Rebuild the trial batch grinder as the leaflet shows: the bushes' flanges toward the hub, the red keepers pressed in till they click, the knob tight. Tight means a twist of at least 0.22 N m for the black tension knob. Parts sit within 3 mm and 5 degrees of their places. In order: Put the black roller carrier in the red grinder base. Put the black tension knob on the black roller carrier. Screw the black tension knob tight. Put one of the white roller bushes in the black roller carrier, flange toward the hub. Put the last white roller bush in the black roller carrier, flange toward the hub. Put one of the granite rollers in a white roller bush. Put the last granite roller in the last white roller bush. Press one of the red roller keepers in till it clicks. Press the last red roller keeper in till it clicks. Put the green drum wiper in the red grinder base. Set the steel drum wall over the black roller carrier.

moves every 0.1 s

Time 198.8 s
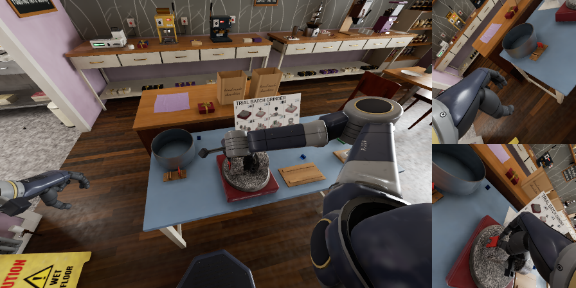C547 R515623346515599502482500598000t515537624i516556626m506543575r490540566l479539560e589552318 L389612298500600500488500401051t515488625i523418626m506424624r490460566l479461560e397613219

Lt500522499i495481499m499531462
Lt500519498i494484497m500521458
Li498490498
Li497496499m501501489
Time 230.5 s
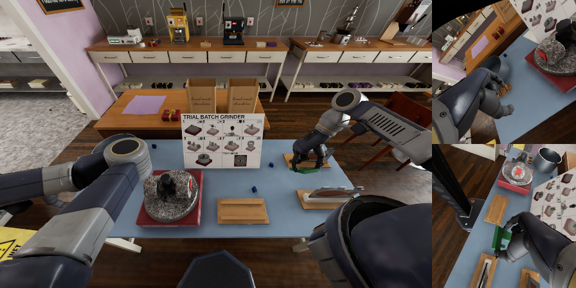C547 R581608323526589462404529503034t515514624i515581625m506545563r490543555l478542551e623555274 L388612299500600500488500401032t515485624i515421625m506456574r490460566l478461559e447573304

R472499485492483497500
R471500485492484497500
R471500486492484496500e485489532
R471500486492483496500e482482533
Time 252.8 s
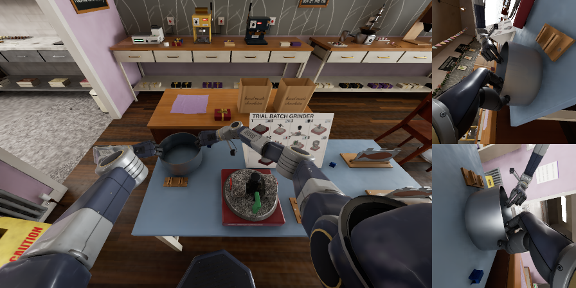C547 R479649388453577543415472456001t515538625i524554626m506554625r490540566l479539559e565595318 L423649372518577561404528493000t515461624i524446626m506447625r490460564l479461558e440581301

Rt504534482i496483491m499482490l501500497 Lt503472486i495517493m499513493r500500497
Rt504531483i497484493r500500497 Lt504469484i495518492m499514492r500500497l500500498
Rm498482490r500500497l501501498 Lr500500497l500500498
Rt504530484l500500498 Lr500500497l500499498
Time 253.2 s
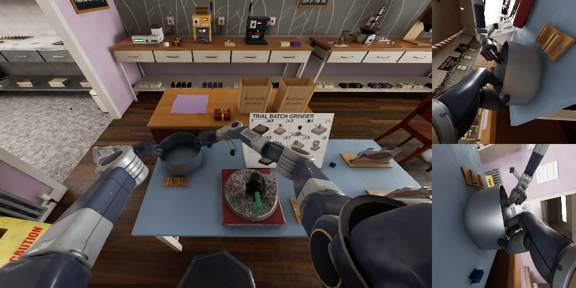C547 R479649388453577543414472456000t517540624i528553625m505553625r490540562l479540556e565595318 L423649372518577561404527493000t516460623i522447626m508447625r490460561l479461555e441581301

Ri492486493m499483490r500500497l500500498 Lr500500497l500499498
Rl500500498
Ri494485493r500501497l500501498 Lm496514491r500499498l500499498e497507498
R501499498500500501500 Le499514496
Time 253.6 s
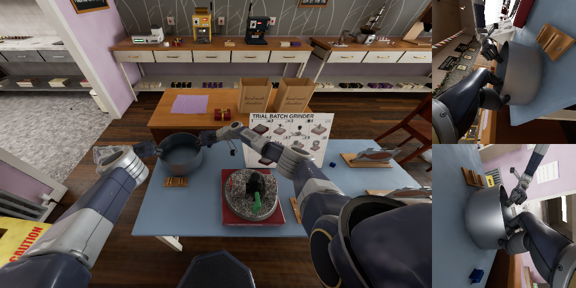C547 R479649388453577543414472456000t516540623i522553624m507553625r490540559l479540553e565595318 L423649372518577561404527493000t516460623i523447626m508447624r491460558l479459553e441582301

Le500519494
R501499498r499501499l500501499 Lt502471485i497517492m497515491r499499499l500499499e499520493
Le498520492
Le497519491
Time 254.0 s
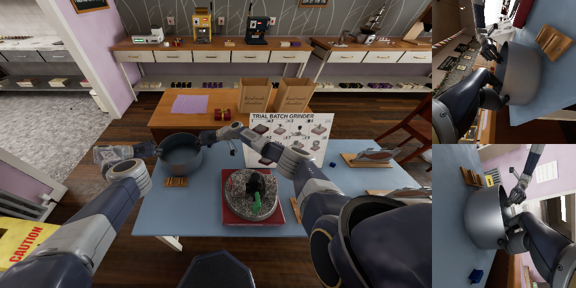C547 R479649388453577544414472457000t517540623i526552625m507553625r490541557l478541552e565595318 L423649372518578561404527493000t514460623i519447625m506447624r490459557l478458551e443590298

Rr500501499l500500499 Lt504471485i500519491r500498499e495518491
Le494517491
Le494516491
Li496515493e493516490
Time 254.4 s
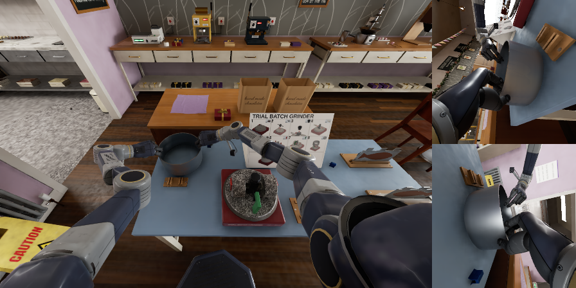C547 R479649388453577543414472457000t517540623i526553625m507553625r490542556l478541551e565595318 L423649372518578561404527493000t517460623i525448625m506447624r490457556l478458551e443597294

Le491515490
Le489514490
Le488513490
Le488512490
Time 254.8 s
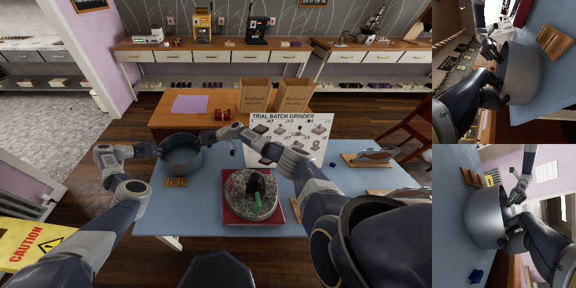C547 R479649388453577544414472457000t517540623i526552625m507553625r490542556l478541551e565595318 L423649372518578561404527493000t516460623i523447626m506447625r490457556l478458551e440604290

Le488510490
Le487509490
Lt501471485i497517493e486508490
Le485508490
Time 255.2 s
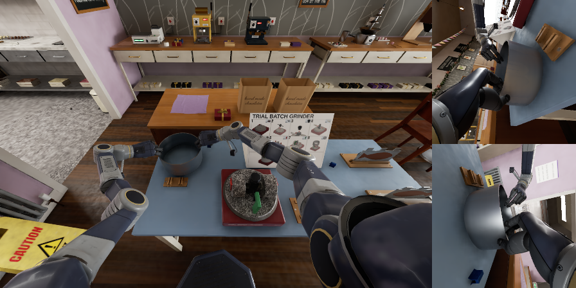C547 R479649388453577544414472457000t517540623i526553625m507553625r490542556l478541551e565595318 L423649372518578561404527493000t516460623i523447626m506447624r490457556l478458551e436609285

Le485506491
Le485505491
Le484504492
Le484502492
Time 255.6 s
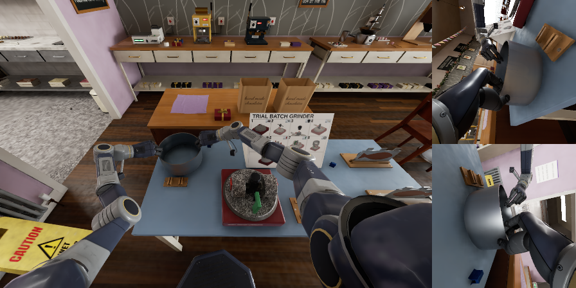C547 R479649388453577544414472457000t517540623i526552625m507553625r490542556l478541551e565595318 L423649372517578561404527493000t515460623i522447626m506447624r490457556l478458551e431612280

Le484501492
Le483500493
L500499498501501499500e483499493
Le483498494
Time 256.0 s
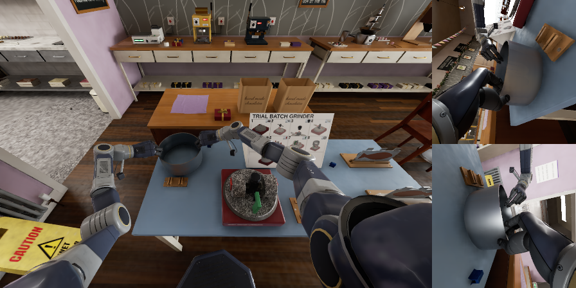C547 R479649388453577544414472457000t517540623i526552625m507553625r490542556l478541551e565595318 L423649372518578561404527493000t515460623i522447626m506447624r490457556l478458551e424613276

R501498498 L500497498e486497495
R501493498t501531484i493484492r500501499 L500493498e492497498
R501485499e503491504 L500485498
R502474499e508486505 L500472498
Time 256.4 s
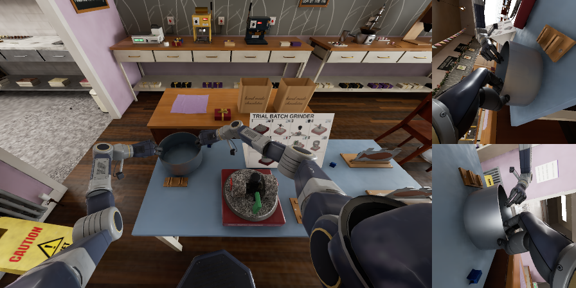C547 R479647388453577543414472457000t518539624i528552624m507552625r490543556l478541551e567593318 L424647372518578560404527493000t515460623i522447626m506447624r490457556l478458551e421614274

R502464497e511483505 L500463498
R504456496e514480505 L502455497
R505451496e514477505 L503450496
R505449496e514474504 L503448496t500471485
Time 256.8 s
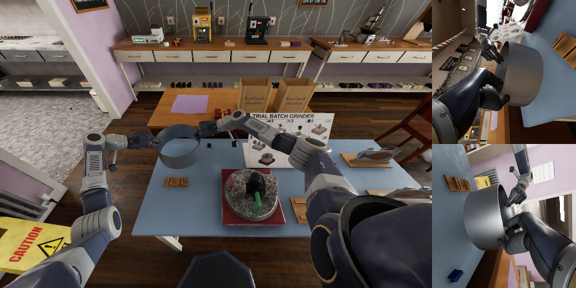C547 R480630387453577544414472457000t518539624i528552624m507553625r490543556l478541551e574585320 L424630371518578561404527493000t515460623i522447626m506447624r490457556l478458551e420613274

R505448496 L503448496e491488508
R506448496 L504447495e490486509
R507447495 L505447494e492485510
R509448493i491483491m498484490 L507448493
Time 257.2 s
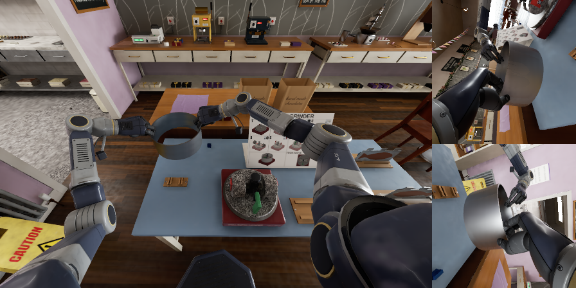C547 R482609386453577544414472457000t518539624i528552624m507553625r490543556l478541551e580573321 L427609370518578561404527493000t515460623i522447626m506447624r490457556l478458551e417608277

R514452489 L513452489
R524462483 L523461482501500499500
R534473477500498501500m499483489e530490484 L533473475
R540486473e534497478 L539485470501500499500
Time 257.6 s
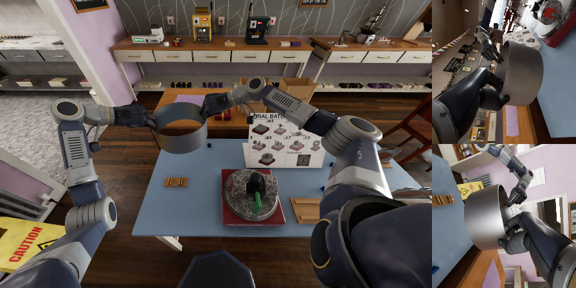C547 R492593379453577543415472456000t517540623i526552624m506553625r490543556l478541551e591565316 L436593363517577561404527493000t515460623i522447626m506447624r490457556l478458551e418608278

R542495472500498500500e534503474 L542494468501499499500
R542499472e532506472 L542499468
R542499472500498501500e530507470 L541499469500500499500
R542499472500498501500e528506468 L540499469500500499500
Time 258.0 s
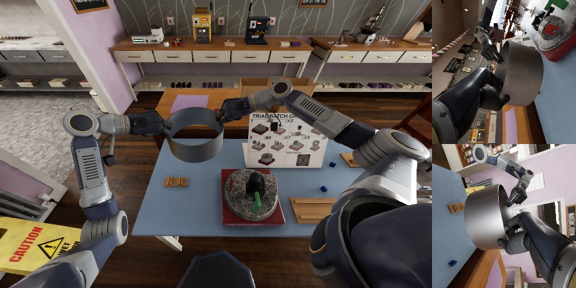C547 R509593368452577543416472454000t517540623i526552624m506553625r490543556l478541551e606567304 L454592351516577562404527491000t515460623i522447626m506447624r490457556l478458551e425617272

R542499472e525505467 L541499469500500499500
R542499471500498500500e522507466 L541499468501499499500
R542499471e519506466 L541499468t499471486i497516493m499514492
R541499472499498500500e517506465 L540499468500500499500
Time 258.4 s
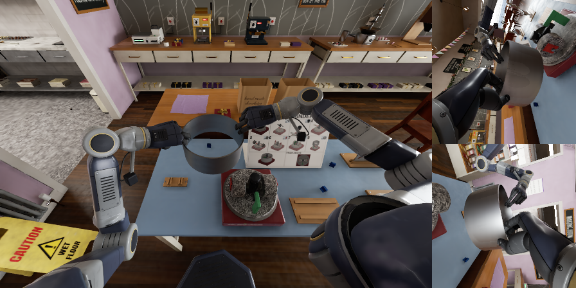C547 R528593356451576542416473453000t517540623i526552624m506553625r490543556l478541551e616570288 L473593338514577562404527489000t515460623i521447626m507447625r490457556l478458551e432623267

R541499472499498500500e515505464 L540499469500500499500t499471485i498518491m498515491
R541499472500498500500e513504463 L540500469501499499500i499520491
R541499471500498500500t500530484m498483490e510504464 L541500468i499518492
R541499471e506509466 L541499468500500499500t500471485i497514494
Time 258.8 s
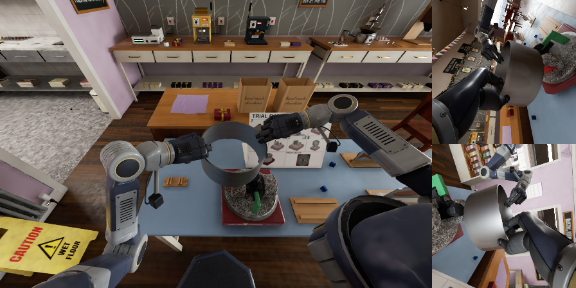C547 R545594344450577541417472451000t517540623i526552624m507553625r490543556l478541551e622572271 L491594325513577562405527487000t514460623i524447626m508447624r490457556l478458551e438626263

R541499472500498500500e502517470 L540499468500500499500
R539499473e499520473 L539499470501500499500
R534500477499499500500e498517478 L534499474501500499500
R525499483499499500500e498510487 L524498480i496513495
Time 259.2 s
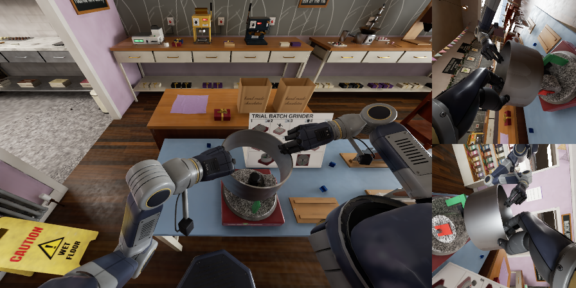C547 R562594334450576540418472450000t517540623i526552624m507553625r490543556l478541551e622580258 L508594314512578562405527485000t515460623i525447626m508447624r490457556l478458551e444627263

R514498490 L513498487
R505498496 L504498493
R501498498 L500498497
hold
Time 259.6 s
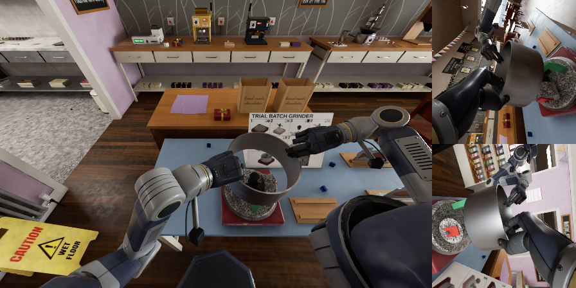C547 R566594331449577540418472449000t517540623i526552624m507553625r490543556l478541551e622581256 L512594311512578562405527484000t515460623i526446626m508447624r490457556l478458551e446627264

hold
R500501500499499500500 L499500498500501499500t501471485
R500505501497499499500 L499504498499501498500
R499515502496499498500 L498514499498501498500
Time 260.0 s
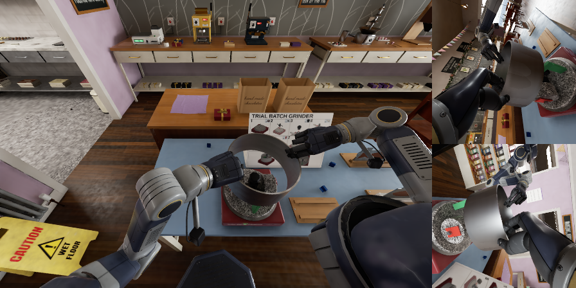C547 R566596331450578538419472449000t517540623i526553625m507553625r490543556l478541551e622581257 L512596311512579561405528483000t515460623i526446626m508447624r490457556l478458551e446628262

R499525502496499498500e498506505 L497525500497501498500
R499534500e496511501 L498534499
R500538499499500500500e494517499 L499539498t502471485i494514494
R500539499e493519499 L499540497
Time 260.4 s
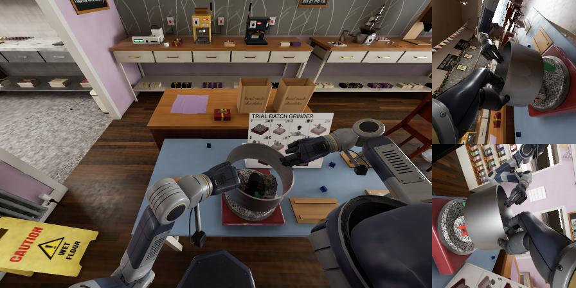C547 R566610332451580535418471450000t517540623i526552624m507553625r490543556l478541551e620586257 L512611311513581557406528482000t515460623i525446626m508447624r490457556l478458551e445633244

R500537499e494516499 L499537497i495515493
R500528499e495511500 L498527499t503471485i497517492
R500517499e497506501 L498517499
R500506499t500530485i493481490m498484490 L498508499i495514494
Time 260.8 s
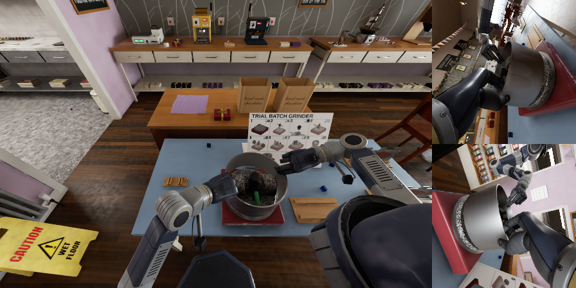C547 R565624332450580535419471450000t517540623i526553625m507553625r490543556l478541551e618592256 L512623311513581558406528482000t516461623i529447625m508447624r490457556l478458551e445635229

Li493510496
L499498498501501499500i494513495
R500498499i495483491m498482489 L499498498i496516493
hold
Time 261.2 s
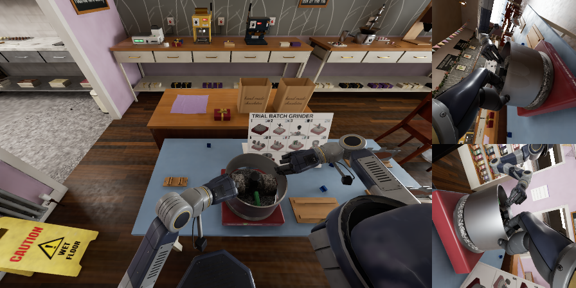C547 R566624332451580535418471450000t516540623i524552624m506553625r490543556l478541551e618592256 L512624311514580558406529482000t516460623i525446626m507447625r490457556l478458551e445635228

R500500499 L498500498
R500502498501500500500i493481490m497485491 L498503499502501500500
R500506498502500501500 L498507499503501500500
R499509498502500501500 L498509498503501500500
